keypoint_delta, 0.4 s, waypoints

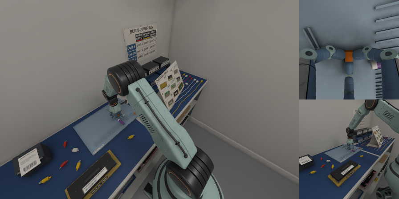R -257 673 490, 0 100 1, 13 1 -99, 15, tips 0 -16 132, 13 8 133, -13 7 132. Base. Camera 680, 0 70 71, 100 0 0

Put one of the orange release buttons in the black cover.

R499474495502500486498499514t500503498i497496498m502498498 B500500500
